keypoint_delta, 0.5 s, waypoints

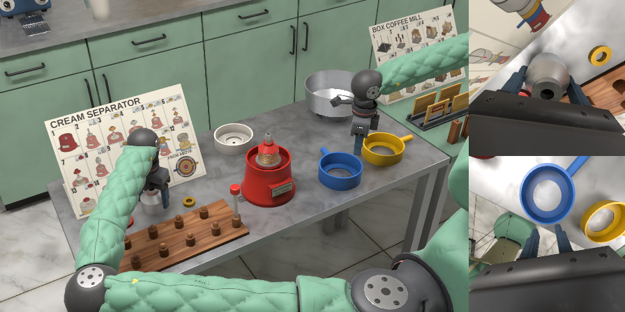R 336 907 1229, -1 100 0, 33 0 95, 32. L -274 1014 1138, 0 100 1, 92 0 -39, 75. Base. Camera 1046, -2 60 80, 100 3 0

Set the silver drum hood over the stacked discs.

R503507500500500501502500500 L500495499490500504509500496 B500500500
